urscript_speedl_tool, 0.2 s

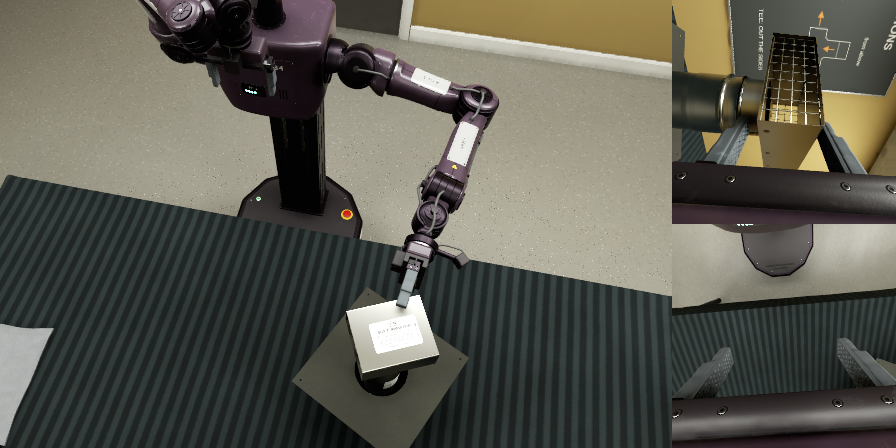R -190 922 848, 0 100 0, 98 0 -20, 110. L 128 1061 404, -34 1 -94, 0 -100 -1, 72. Camera 2319, 0 87 49, 100 0 0

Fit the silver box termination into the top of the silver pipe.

speedl(in_tool([0.000, 0.000, 0.000, 0.00, 0.00, 0.00]), a=5) # right
rq_move(0) # right
speedl(in_tool([-0.001, 0.000, -0.016, 0.00, 0.00, 0.00]), a=5) # left
rq_move(88) # left
